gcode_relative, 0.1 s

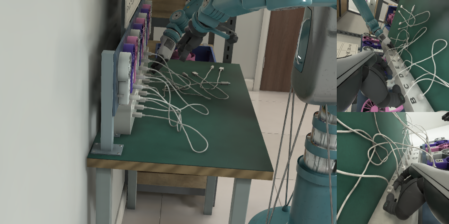R 640 -141 40, 54 7 -84, -14 99 0, 5, tips 18 32 107, 18 60 108, 7 45 62. L 498 191 201, 48 12 -87, -22 97 1, 18, tips 17 -24 106, 17 -70 108, 7 -44 75. Base. Camera 309 1539 605, 14 -91 -39, -98 -18 6

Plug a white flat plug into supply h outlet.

T1 G91 G1 X2.3 Y0.2 Z0.5 A0.3 B-0.7 C1.5 S0.0
T2 G91 G1 X0.0 Y0.0 Z0.0 A0.0 B0.0 C0.0 S17.5
